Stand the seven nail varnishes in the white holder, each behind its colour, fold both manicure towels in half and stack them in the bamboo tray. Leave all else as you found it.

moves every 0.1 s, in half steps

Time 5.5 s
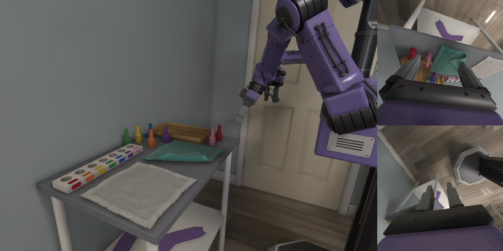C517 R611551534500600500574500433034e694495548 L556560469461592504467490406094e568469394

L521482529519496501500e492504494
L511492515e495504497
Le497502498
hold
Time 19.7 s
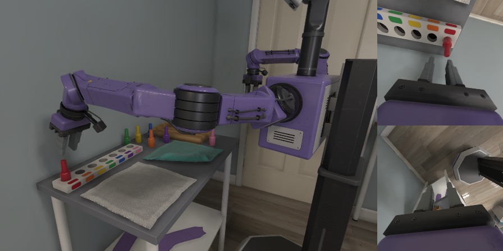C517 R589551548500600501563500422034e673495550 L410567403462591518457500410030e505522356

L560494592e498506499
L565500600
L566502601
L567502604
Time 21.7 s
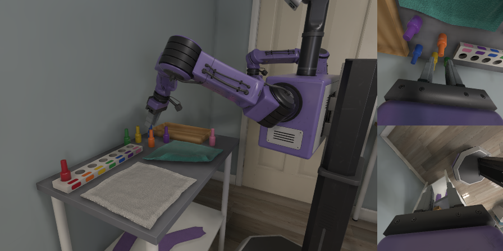C517 R589551548500600501563501422034e673495550 L459571480462591518457500410030e497499391

hold
L500510500
L500522500
L500538500
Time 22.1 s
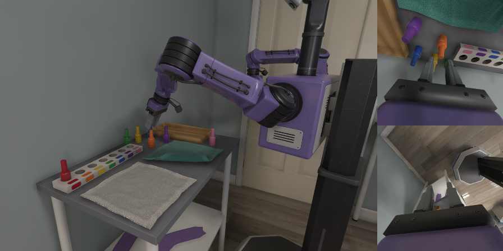C517 R589551548500600501563501422034e673495550 L459573480462591518457500410030e497499391

L500546500
L500544500
L500534500
L500520500
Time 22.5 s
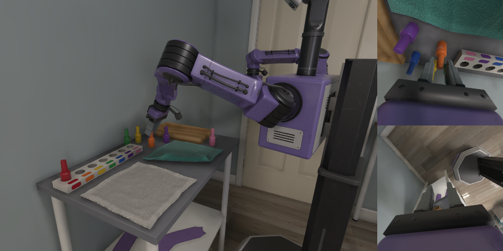C517 R589551548500600501563500422034e673495550 L459580480462591518457500410030e495501393

hold
hold
L501498498500500500470
hold
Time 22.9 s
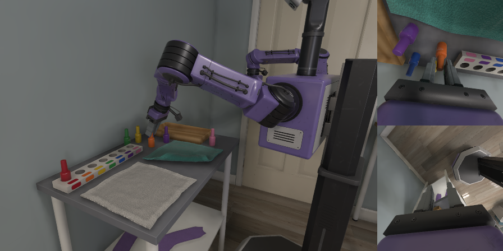C517 R589551548500600501563500422034e673495550 L459581480462591518457500410015e495501393

hold
L500500500
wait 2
L500486500
L498470499e502498489
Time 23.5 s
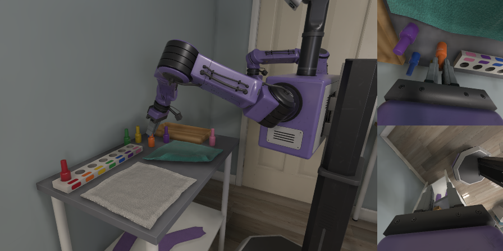C517 R589551548500600501563500422034e673495550 L459581480462591518457500410014e495501393

L494442491
L487420479
L472412456
L456422433e513508431
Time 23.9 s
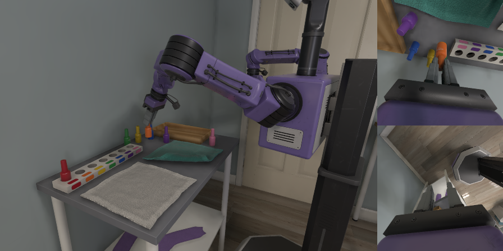C517 R589551548500600500563500422034e673495550 L456566475462591518457500410014e498499387

L439446412
L432468400
L430484394
L430488394
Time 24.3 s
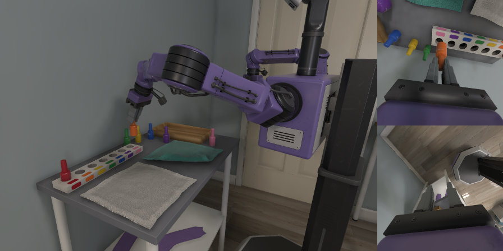C517 R589551548500600500563500422034e673495550 L445560459462591519456500410014e500504372

L430490394
L428490393e516548445
L428490393e514546454
L427490394e512542465
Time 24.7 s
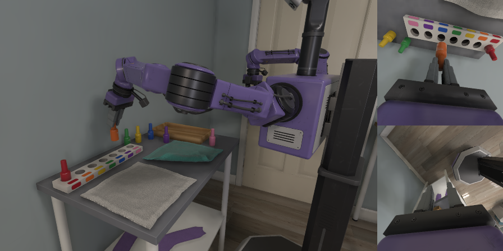C517 R589551548500600500563500422034e673495550 L431558437462591519456501410014e503513362

L429490395
L429492395
L432508398
L436532405
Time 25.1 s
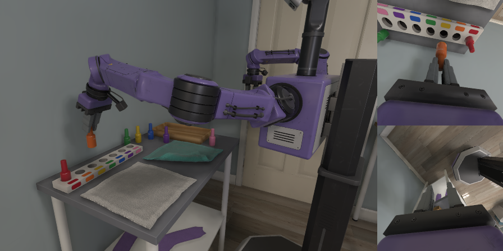C517 R589551548500600501563501422034e673495550 L418558418463591519456501410014e504518358

L452562426
L466578450
L483570476
L494550491
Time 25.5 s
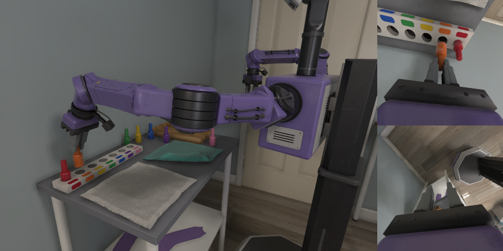C517 R589551548500600501563501422034e673495550 L412570409462591518457500410014e505522356

L500524500
hold
hold
hold
L500508500
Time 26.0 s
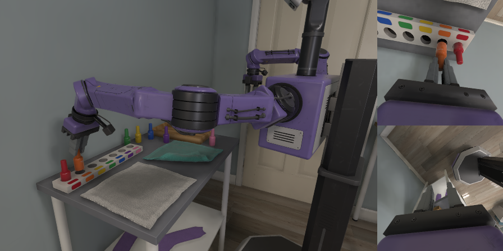C517 R589551548500600501563500422034e673495550 L412573409462591518457500410014e505523356

L500516500
L500524500
L500528500
L500526500
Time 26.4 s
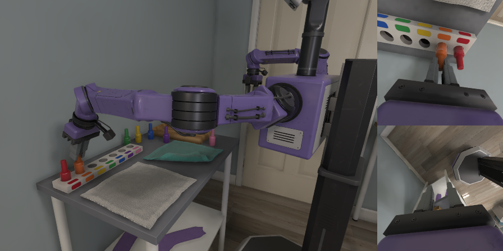C517 R589551548500600501563500422034e673495550 L412577409462591518457500410014e505523356

L500522500500500500516
L500514500
hold
hold
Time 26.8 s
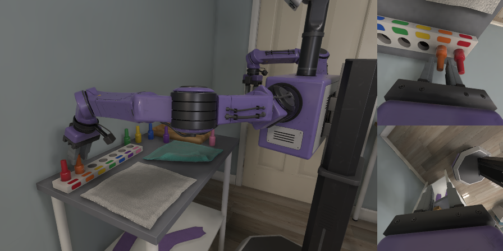C517 R589551548500600501563500422034e673495550 L412580409462591518457500410030e504523357

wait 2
L502488501
L502472501
L502446504
L505430511
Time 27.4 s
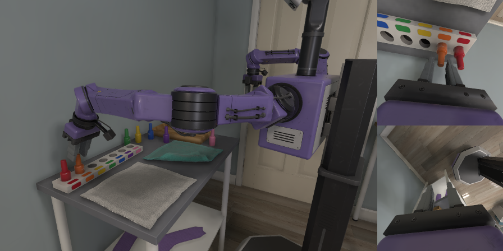C517 R589551548500600501563500422034e673495550 L412575410462591518457500410030e505523356

L512438535
L524460565
L532482592
L536494610e482466536
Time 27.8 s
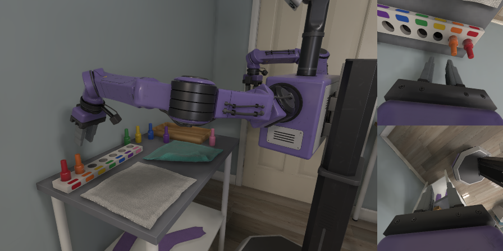C517 R589551548500600501563501422034e673495550 L415567420462591518457500410030e503518359

L541500618e479466544
L542502619
L542502619
L542502619
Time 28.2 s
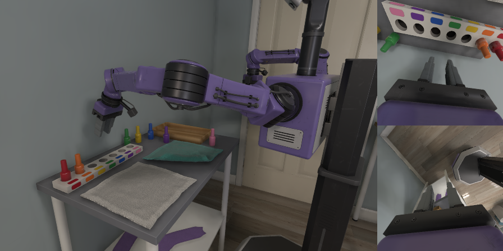C517 R589551548500600501563501422034e673495550 L423567442462591518457499410030e499511369

L542502619
L542502619e483468578
L542502619
L542502619
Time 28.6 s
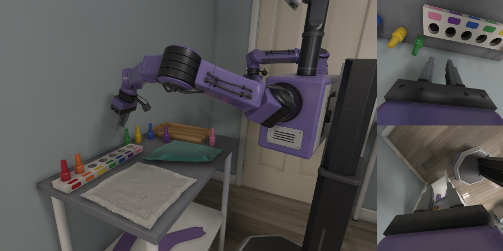C517 R589551548500600501563501422034e673495550 L431567464462591518457499410030e496504384

L542502619
L542502616e497484593
L539502606e500494585
L531506589
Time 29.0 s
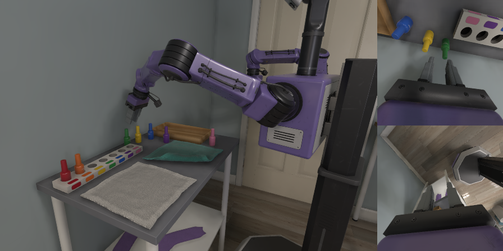C517 R589551548500600501563501422034e673495550 L438568485462591518457499410030e495500402

L521512561
L512518532
L505516511
hold
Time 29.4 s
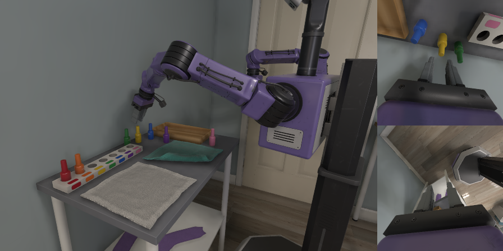C517 R589551548500600501563500422034e673495550 L441570494462591518457500410030e496501409

hold
hold
hold
L500510500
L500522500
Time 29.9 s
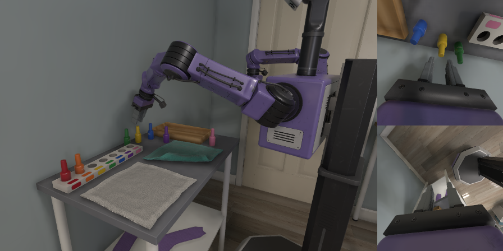C517 R589551548500600501563500422034e673495550 L441571493462591518457500410030e495501409

L500538500
L500546500
L500542500
L500534500
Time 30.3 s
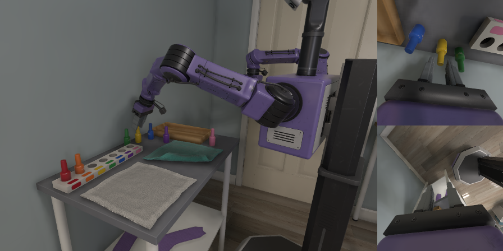C517 R589551548500600501563500422034e673495550 L441579493462591518457500410030e495503411

L500518500
hold
hold
L501500498500500500470
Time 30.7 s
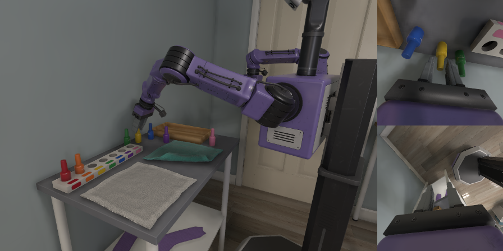C517 R589551548500600501563500422034e673495550 L441581494462591518457500410030e495504411

hold
hold
hold
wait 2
L500488500e497504493
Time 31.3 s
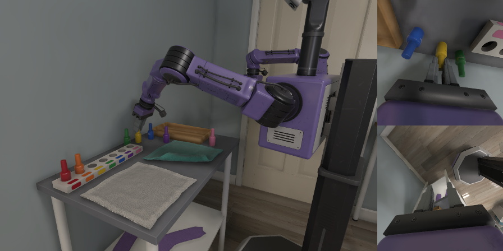C517 R589551548500600501563500422034e673495550 L441581493462591518457500410014e495504411

L500472500e500498490
L498442499
L497418493
L493400475
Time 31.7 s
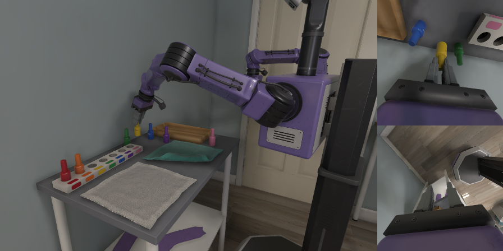C517 R589551548500600501563500422034e673495550 L441570493462591518457500410014e495501409

L486400454
L476420425e505486429
L467446403500500500500
L463474387
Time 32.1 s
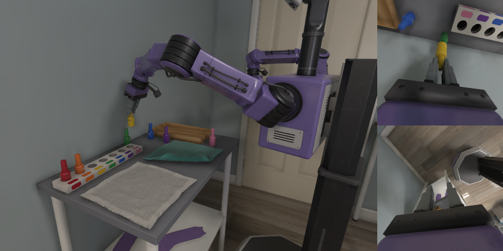C517 R589551548500600500563500422034e673495550 L436556479462591519456500410014e497498397

L459490382
L460498381
L460498381e509536412
L462498382
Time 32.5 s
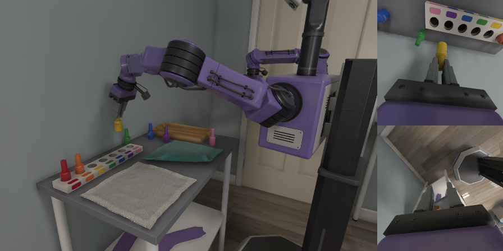C517 R589551548500600500563500422034e673495550 L429555457462591519456500410014e498502380

L460500381
L460500381
L462504382
L463522387
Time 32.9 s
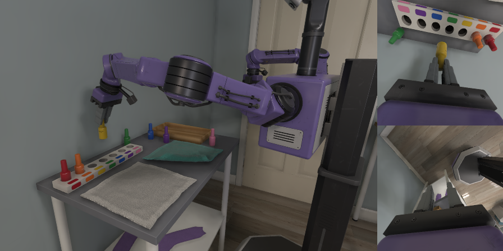C517 R589551548500600500563500422034e673495550 L422556435462591519456500410014e501510366

L466544397
L475568423
L485580451
L491570477
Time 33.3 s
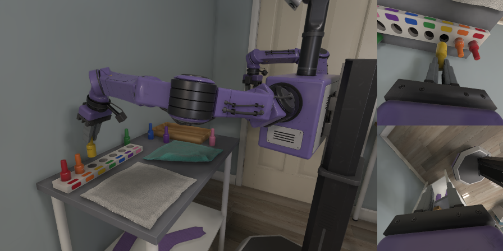C517 R589551548500600501563500422034e673495550 L417568421462591518456500410014e504518359

L496548492
L499524497
hold
L502500501
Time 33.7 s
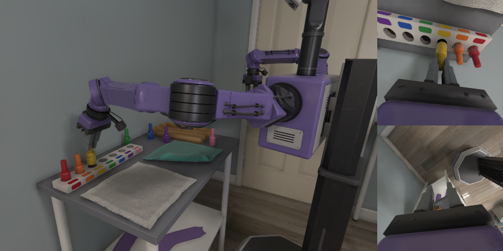C517 R589551548500600501563500422034e673495550 L417573420462591518456500410014e504520358

hold
hold
hold
L500506500
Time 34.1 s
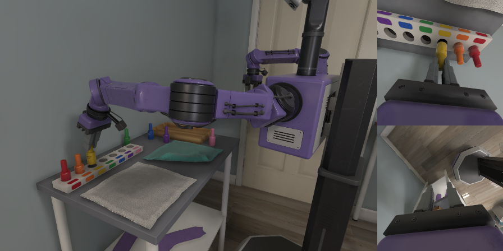C517 R589551548500600501563500422034e673495550 L417573421462591518456500410014e504520358

L500516500
L498524499
L500528500
L500526500
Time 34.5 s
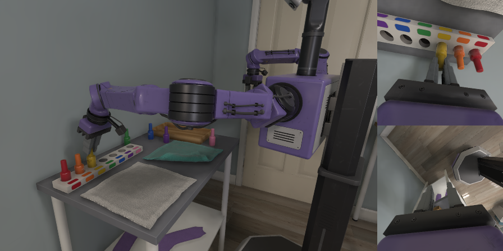C517 R589551548500600501563500422034e673495550 L417577421462591518457500410014e503520359

L500524500500500500516
L500514500
hold
hold
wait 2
